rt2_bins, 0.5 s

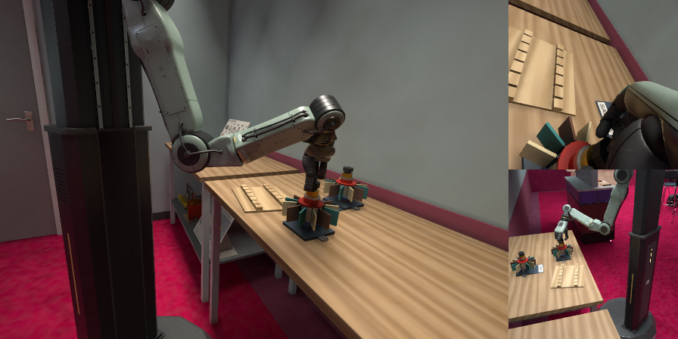R 443 282 141, 0 1 -100, -26 96 1, 26, tips 24 25 128, 22 88 130, 8 53 89, -13 48 80. Base. Camera 623 -440 372, -45 86 -24, 88 47 6

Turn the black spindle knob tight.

0 149 132 128 128 128 128 196 127 127 127 128 128 128 128 128 128 128 128 128 128 128 128
